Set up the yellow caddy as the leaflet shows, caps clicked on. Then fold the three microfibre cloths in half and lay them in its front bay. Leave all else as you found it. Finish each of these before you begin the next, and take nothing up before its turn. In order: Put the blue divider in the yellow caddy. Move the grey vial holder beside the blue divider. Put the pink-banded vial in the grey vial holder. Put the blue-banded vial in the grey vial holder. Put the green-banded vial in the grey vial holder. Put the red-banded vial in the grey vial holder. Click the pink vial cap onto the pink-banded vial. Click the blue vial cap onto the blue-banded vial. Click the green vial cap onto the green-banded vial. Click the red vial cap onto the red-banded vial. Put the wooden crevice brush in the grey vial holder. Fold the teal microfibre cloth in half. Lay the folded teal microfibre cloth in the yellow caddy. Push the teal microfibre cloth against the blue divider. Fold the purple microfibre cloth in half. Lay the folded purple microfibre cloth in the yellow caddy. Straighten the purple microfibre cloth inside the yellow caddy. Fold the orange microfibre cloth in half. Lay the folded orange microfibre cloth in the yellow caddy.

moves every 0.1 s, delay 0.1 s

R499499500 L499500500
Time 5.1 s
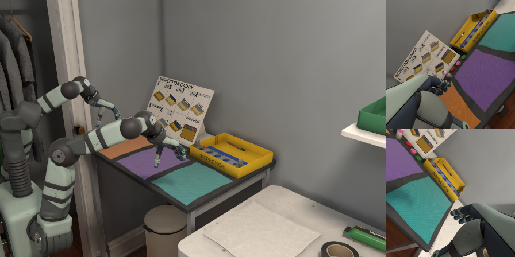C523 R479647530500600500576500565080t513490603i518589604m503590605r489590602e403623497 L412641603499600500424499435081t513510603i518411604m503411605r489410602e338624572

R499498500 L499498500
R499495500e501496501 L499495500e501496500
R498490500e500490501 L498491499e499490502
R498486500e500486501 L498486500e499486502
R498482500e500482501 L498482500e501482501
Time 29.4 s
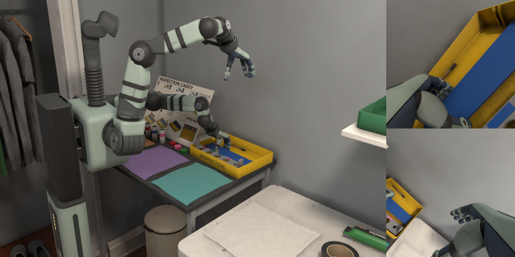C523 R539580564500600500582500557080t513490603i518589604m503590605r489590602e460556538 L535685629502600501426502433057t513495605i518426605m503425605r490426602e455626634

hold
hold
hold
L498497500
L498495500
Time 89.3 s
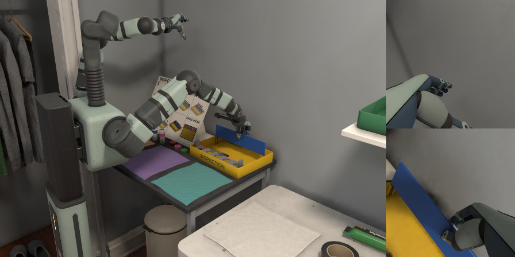C523 R554666629497599514562491578000t512534603i516548604m503547604r489545602e496585562 L492552670555558560492575434080t512507604i518415606m503414605r489414602e400556625

hold
hold
R499498499
hold
Rt505523488m501496498
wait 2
R499500500
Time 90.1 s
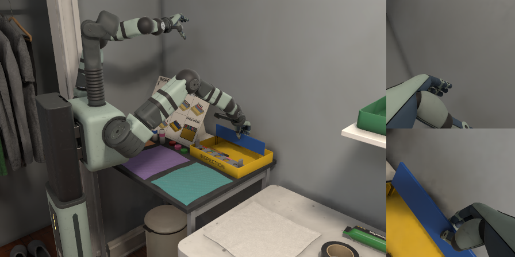C523 R554666629497599515563490577000t513534603i516548604m504547604r489545602e495585562 L492552670555558560492575434080t512507604i518415606m503414605r489414602e400556625

hold
R498501499
R498501499
R499501500
hold
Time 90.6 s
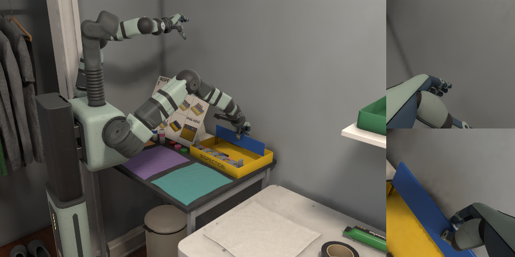C523 R554667629497599515563490577000t513534603i517548604m504547604r489545602e495585562 L492552670555558560492575434080t512507604i518415606m503414605r489414602e400556625

R499500500
R498501499
R498501499
R499501499
R499501500
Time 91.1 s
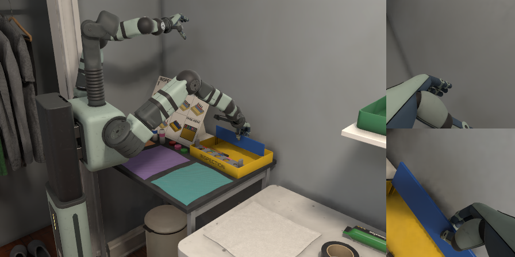C523 R554668629497599515563490577000t513534603i517548604m504547604r489545602e496585562 L492552670555558560492575434080t512507604i518415606m503414605r489414602e400556625

R499501500
R499501500
R499501499
hold
hold
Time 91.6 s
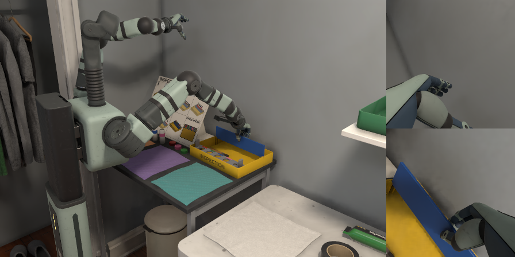C523 R554669629497599515563490577000t513534603i517548604m504547604r489545602e496586562 L492552670555558560492575434080t512507604i518415606m503414605r489414602e400556625

hold
R498500500
R498502500
R499503500
R499503500
R499502499
R499502499
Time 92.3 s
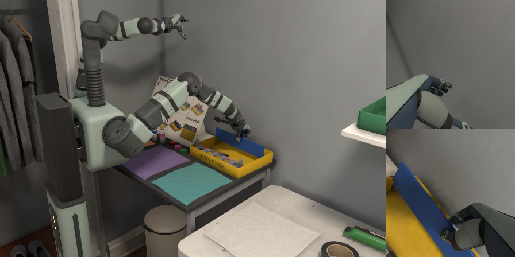C523 R554671629497599515563490577000t513534603i517548604m504547604r489545602e497587563 L492552670555558560492575434080t512507604i518415606m503414605r489414602e400556625

R499503500
R498503500
R498503500
R499503499
R499503499
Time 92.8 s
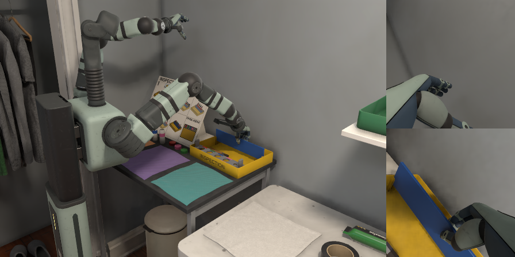C523 R554673629497599515563490577000t513534603i517548604m504547604r489545602e497588563 L492552670555558560492575434080t512507604i518415606m503414605r489414602e400556625

R499503499
R498503500
R498503500
R498503499
R499503499
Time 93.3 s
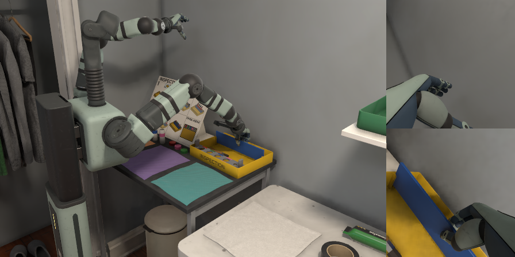C523 R554675629497599515563490577000t513534603i517548604m504547604r489545602e498589564 L492552670555558560492575434080t512507604i518415606m503414605r489414602e400556625

R499503499
R498503499
R498503499
R498504499
R498504499
